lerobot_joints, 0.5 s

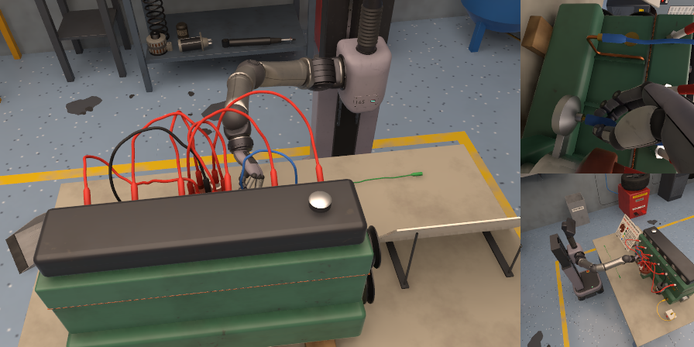R joints 139 63 47 63 -59 -46 -68, 612 -456 213, 51 -42 -75, 71 70 8, 4, tips 11 36 103, 21 54 106, 5 52 105, -8 34 51. Torso joints 529. Base. Camera 1388 -459 1102, -69 4 -72, 10 99 -4
{"j1.pos": 139.4, "j2.pos": 62.7, "j3.pos": 46.8, "j4.pos": 62.8, "j5.pos": -58.5, "j6.pos": -46.5, "j7.pos": -68.4, "grip.pos": 5, "thumb_x.pos": 11.1, "thumb_y.pos": 35.9, "thumb_z.pos": 103.3, "index_x.pos": 21.0, "index_y.pos": 53.6, "index_z.pos": 105.5, "middle_x.pos": 5.3, "middle_y.pos": 51.9, "middle_z.pos": 104.8, "ring_x.pos": -8.0, "ring_y.pos": 33.7, "ring_z.pos": 51.1, "t1.pos": 528.6, "forward.pos": 0.0, "left.pos": 0.0, "turn_left.pos": 0.0}

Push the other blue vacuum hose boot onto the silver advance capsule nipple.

{"j1.pos": 138.9, "j2.pos": 63.5, "j3.pos": 46.2, "j4.pos": 64.0, "j5.pos": -59.0, "j6.pos": -45.5, "j7.pos": -68.2, "grip.pos": 0, "thumb_x.pos": 16.3, "thumb_y.pos": 62.0, "thumb_z.pos": 88.9, "index_x.pos": 17.7, "index_y.pos": 36.6, "index_z.pos": 99.0, "middle_x.pos": 4.6, "middle_y.pos": 38.3, "middle_z.pos": 97.6, "ring_x.pos": -8.0, "ring_y.pos": 34.9, "ring_z.pos": 47.9, "t1.pos": 528.5, "forward.pos": 0.0, "left.pos": 0.0, "turn_left.pos": 0.0}
